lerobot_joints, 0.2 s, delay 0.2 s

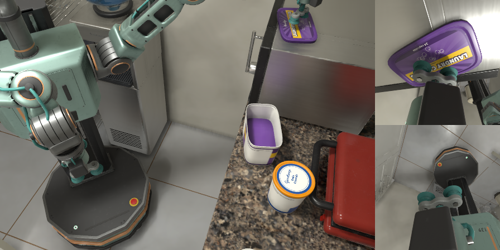R joints 139 0 69 88 63 -48 6, 470 49 192, 3 9 -100, -3 -100 -9, 40. L joints 159 36 -59 43 9 -96 -59, 309 783 322, 0 0 -100, 27 -96 0, 40. Torso joints 609. Camera 924 106 863, -56 27 -78, 44 90 0
{"right_j1.pos": 139.3, "right_j2.pos": -0.5, "right_j3.pos": 69.0, "right_j4.pos": 88.1, "right_j5.pos": 63.1, "right_j6.pos": -48.0, "right_j7.pos": 5.6, "right_grip.pos": 100, "left_j1.pos": 159.1, "left_j2.pos": 36.3, "left_j3.pos": -58.6, "left_j4.pos": 42.8, "left_j5.pos": 9.0, "left_j6.pos": -96.2, "left_j7.pos": -58.6, "left_grip.pos": 100, "t1.pos": 608.6}

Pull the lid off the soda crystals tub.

{"right_j1.pos": 131.8, "right_j2.pos": 5.8, "right_j3.pos": 75.4, "right_j4.pos": 92.5, "right_j5.pos": 54.2, "right_j6.pos": -31.3, "right_j7.pos": 17.4, "right_grip.pos": 100, "left_j1.pos": 154.8, "left_j2.pos": 31.2, "left_j3.pos": -49.4, "left_j4.pos": 44.7, "left_j5.pos": 15.5, "left_j6.pos": -95.8, "left_j7.pos": -49.2, "left_grip.pos": 100, "t1.pos": 608.6}
